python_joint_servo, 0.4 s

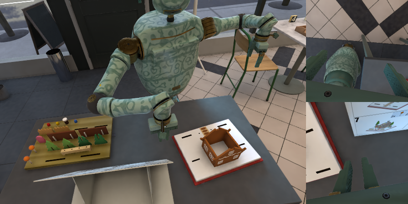R joints 69 51 -57 110 123 -131 114, 469 -265 119, 1 0 -100, -26 -97 0, 19. L joints 137 103 -112 132 146 -137 144, 298 433 200, 0 0 -100, 88 -48 0, 110. Torso joints 297. Base. Camera 869 -467 763, -67 28 -69, 45 89 -7
right.servo_j([1.210, 0.888, -0.998, 1.916, 2.145, -2.284, 1.991])
right.gripper.move(0.019)
left.servo_j([2.393, 1.794, -1.949, 2.303, 2.555, -2.383, 2.518])
left.gripper.move(0.110)
torso.move(0.297)
base.move(0.000, 0.000, 0.000)

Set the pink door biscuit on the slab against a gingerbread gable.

right.servo_j([1.055, 1.235, -0.880, 2.099, 2.135, -2.120, 1.815])
left.servo_j([2.392, 1.793, -1.948, 2.303, 2.556, -2.384, 2.519])
